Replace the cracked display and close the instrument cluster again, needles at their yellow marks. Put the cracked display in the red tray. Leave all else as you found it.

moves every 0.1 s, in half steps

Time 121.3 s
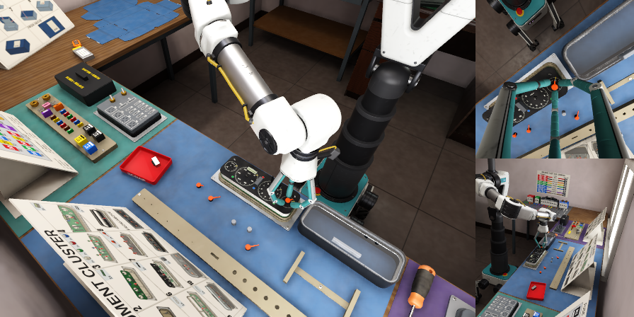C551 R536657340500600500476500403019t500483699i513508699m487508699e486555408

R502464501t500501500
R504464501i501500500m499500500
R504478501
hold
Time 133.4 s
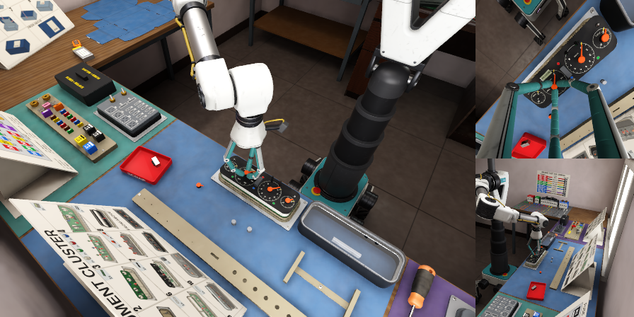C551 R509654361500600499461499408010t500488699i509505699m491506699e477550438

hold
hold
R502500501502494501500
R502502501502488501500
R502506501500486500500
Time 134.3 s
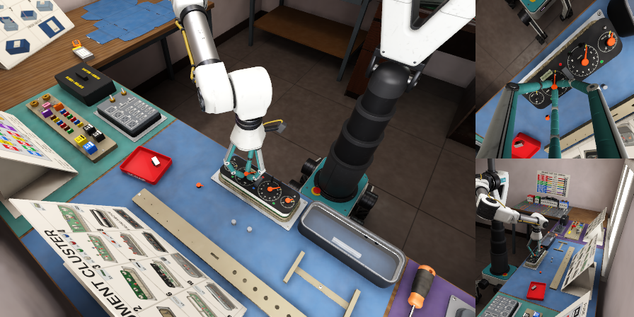C551 R508656361500600500469500405009t500488699i509505699m491506699e477551438

hold
hold
hold
Rt500502500i497499499m503497499
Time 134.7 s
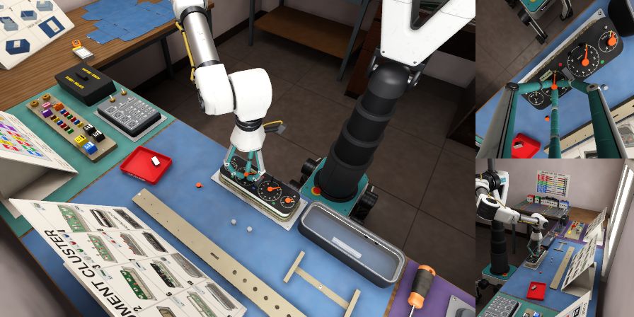C551 R508657361500600500469500405009t500488699i509505699m491506699e477551437

Rt500501500i500500501m500500501
Rt500499500i501500500m499501500
Rt500499500i502501500m499501500
Rt500498499m498501499
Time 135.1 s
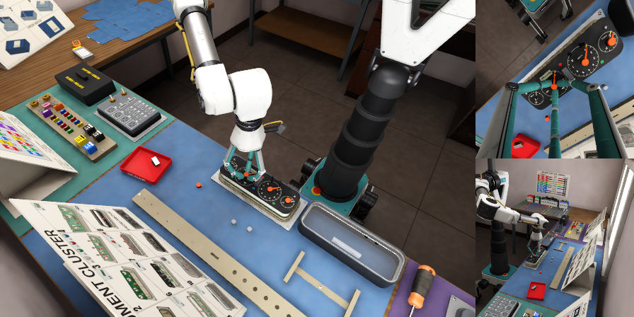C551 R508656361500600500469500405012t500486699i510505699m490506699e477551437

Rt500497500i503502500m497501500
Rt500491500i509506500m491505500
Rt500491500i512508500m490505500
Rt500494500i512507500
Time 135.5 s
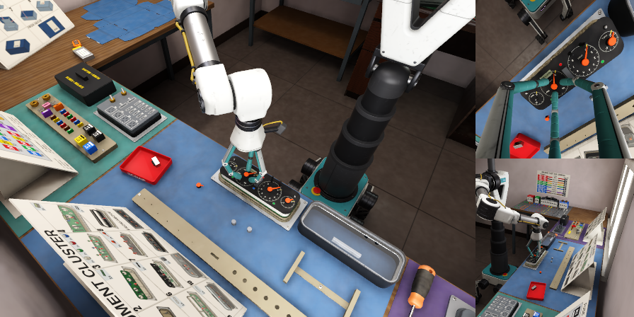C551 R508657361500600500469500405031t500477699i519511699m482511699e477551437

Ri505503500
R502488501
R498472499i503502501
R475462499500506500500
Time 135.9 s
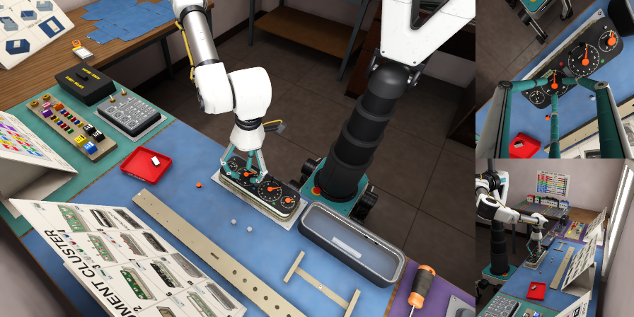C551 R508656361500600500469500405036t500476699i521513699m479512699e477551438

R436466497500514500500i501500501
R397480495500524500500i498499500
R370492495500532500500
R365512496499536502500
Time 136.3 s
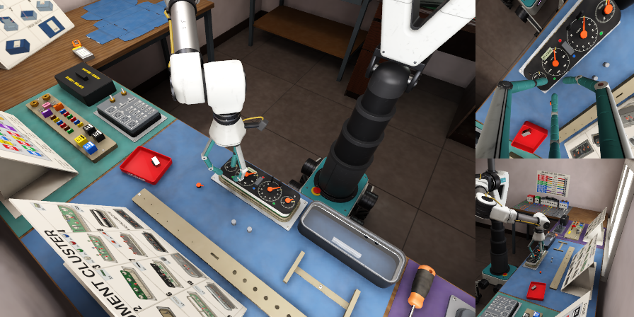C551 R494651360501600500458500409037t500476699i522513699m479512699e477549442

R371538496499538502500i499499500
R401560497499532502500
R437570495499524502500
R471560499499514502500
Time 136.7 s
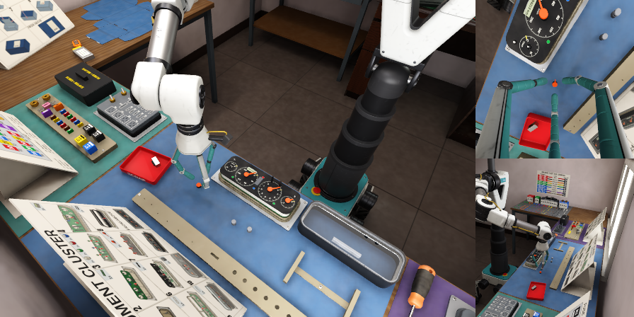C551 R475660360501600500441501419036t500476699i521512699m479512699e477553442

hold
R500512500
hold
hold
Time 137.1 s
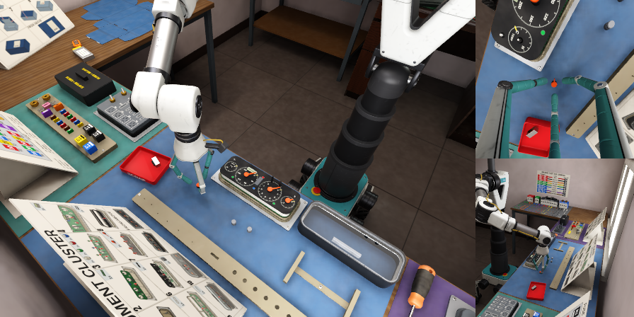C551 R474664360500600500439500421036t500476699i521512699m479512699e478555441

hold
R502504501500508500500t500502500i498499500m502499500e500498494
R502512501500514500500t500504500i496498500m503498500e501504496
R502516501500514500500i496498500m503498500e502506494
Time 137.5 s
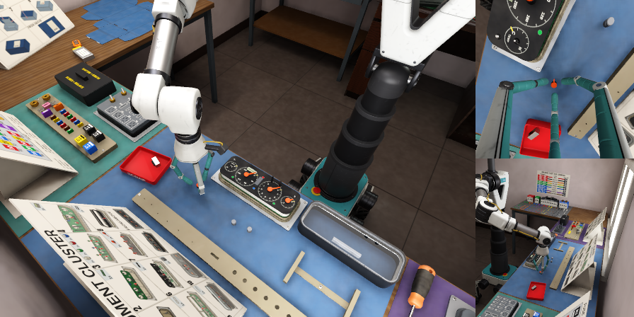C551 R473665360500600500436500423032t500478699i519511699m480511699e478555440

R502518501t500504500i496498500m503498500
Rt500504500i496498500m503498500
Rt500504500i496498500m503498500
Rt500504500i496498500m503498500
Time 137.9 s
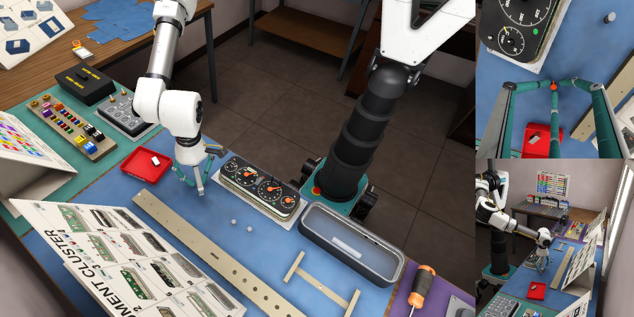C551 R473668359500600500433500425021t500484699i514509699m485508699e478556440

R503500503t500504500i496498500m503498500
Rt500504500i496498500m503499500
Rt500504500i497498500m503499500
Rt500504500i497497500m503498500
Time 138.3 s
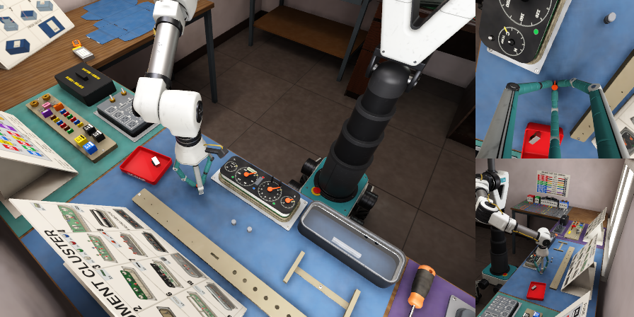C551 R474668360500600500433500425013t500489699i511507699m488507699e478556440

Rt500504500i497497500m503498500
Rt500499500i497498500m499500500
R502498501t500502499i497498499m503498499
R502486501500498500500t500505498i493496497m507496497
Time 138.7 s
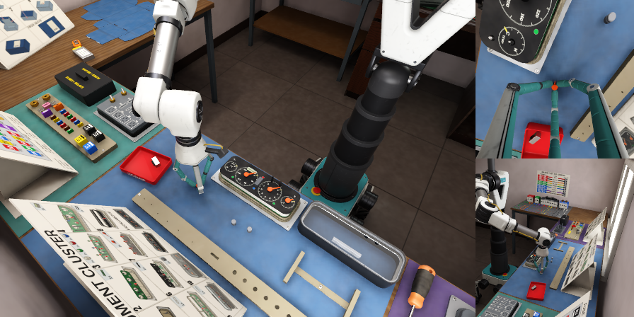C551 R474668360500600500433500425011t500489699i510506699m488507699e478556440

R504468501500496500500t500506498i494497498
R510438503500490500500
R520416508500484500500m506496498
R549408519500474500500i495496498
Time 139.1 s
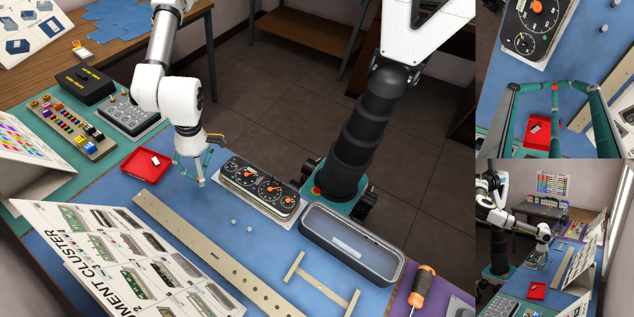C551 R475660360500600500437500422010t500490699i509506699m489507699e477552443

R576414532500466500500
R602444542502464501500
R611478547502466501500
R595512540502472501500
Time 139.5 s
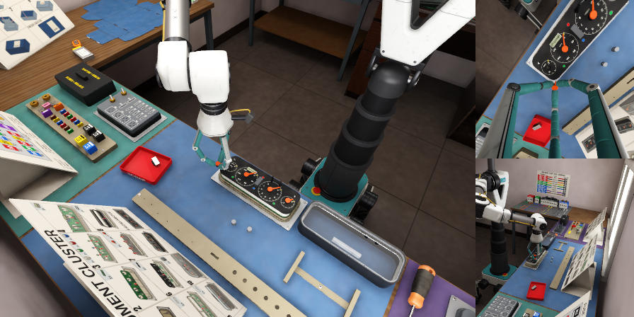C551 R491650367499600500455500411010t500490699i509504699m489507699e477548449

R566530529500482500500
R537526516501490498500i494499498m506495498
hold
hold
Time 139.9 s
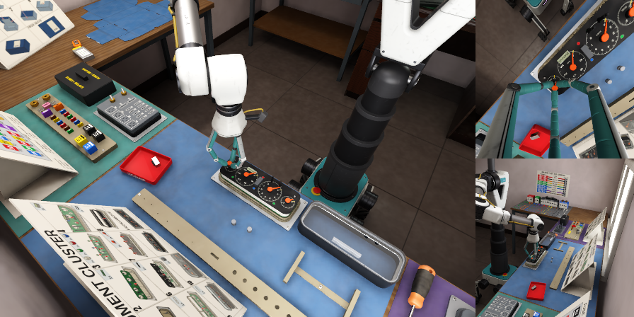C551 R497654370500600500461500408010t500490699i509505699m488507699e477550450

R504500501
hold
hold
R504500501499490502500
R504500501499480502500e499496502
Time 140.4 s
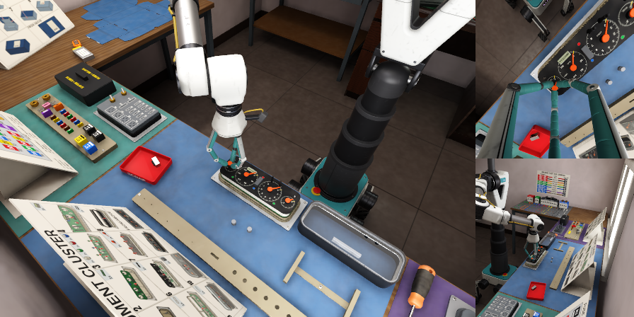C551 R497654370500600500462500407010t500490699i509505699m488507699e477550450

R504502501500474500500
R504500501500472500500
R504500501500470500500
R504502501500472500500
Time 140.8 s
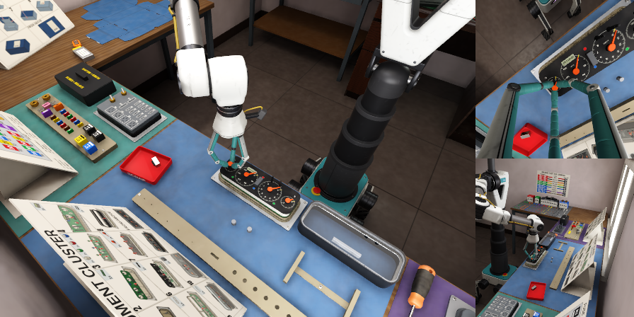C551 R498655370500600500477500403010t500490699i509505699m488507699e477549450

R504508501500480500500
R502512501
hold
R502504501t500503499m509496497
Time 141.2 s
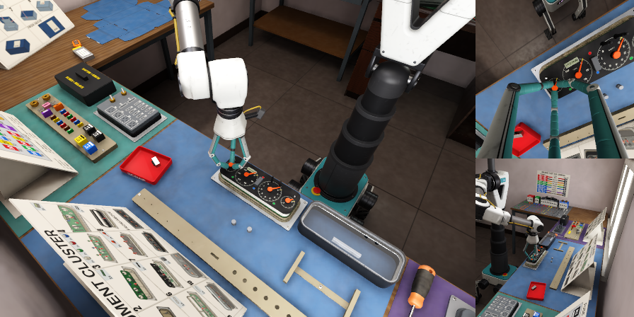C551 R498656370500600500486500401009t500490699i509505699m488506699e477550450

hold
hold
Rt500502500i497499500m504498499
Rt500501500i500501500m499500500
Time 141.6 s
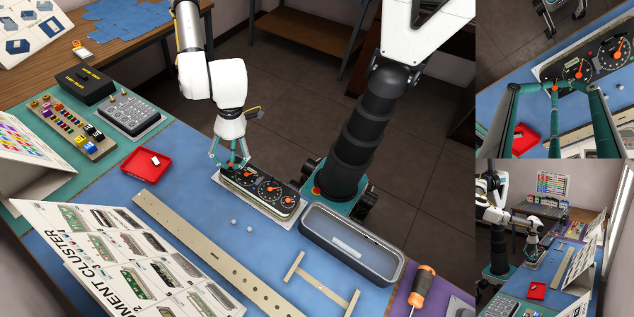C551 R498657370500600500486500401010t500490699i509505699m488506699e477550450

Rt500499500i501501500
Rt500498500i501501500m498501500
Rt500498500i502501500m498501500
Rt500497500i502502500m497502500
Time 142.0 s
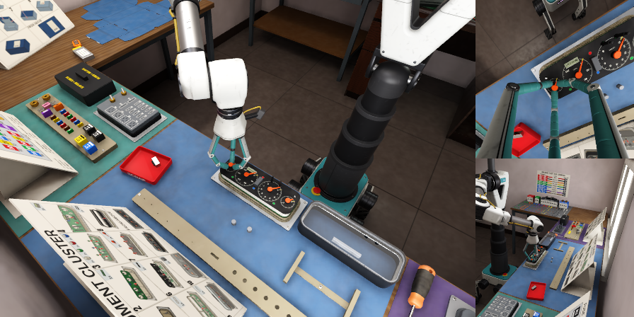C551 R498657370500600500486500401013t500488699i510506699m487507699e477550450

Ri503502500
Rm497502501
R502482501
R502452501t500499500i501501500
